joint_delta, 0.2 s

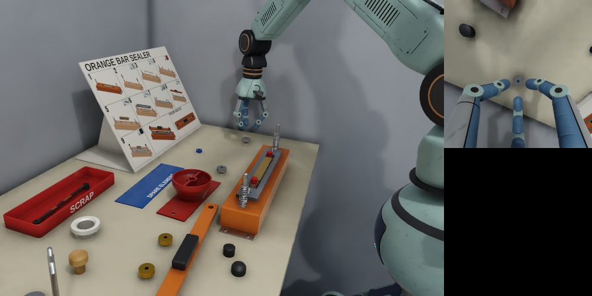R joints 28 41 82 6 49 -41, 483 -273 66, -2 1 -100, 99 16 -2, 32, tips 0 -24 146, 21 12 147, -21 12 147. Torso joints 212. Base. Camera 51 748 437, 42 -82 -38, -88 -48 7

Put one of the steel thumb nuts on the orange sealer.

R500523492500479498499i500500500m500500500 B500500500
